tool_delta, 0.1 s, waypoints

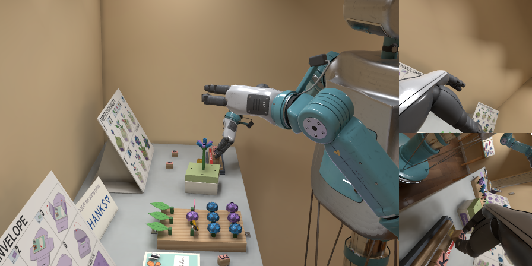R 97 635 1612, -50 87 0, 0 0 -100, 6, tips 15 32 124, 15 61 125, 6 45 63. L 85 207 861, -10 13 99, 99 -1 10, 96, tips 15 12 123, 21 -106 124, 4 -106 125. Base. Camera 705, 1 32 95, 100 -4 0

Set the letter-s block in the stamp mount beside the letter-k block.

R501500503500501500494t501514495i502486495m500500500 L501501500500500500500 B500500500
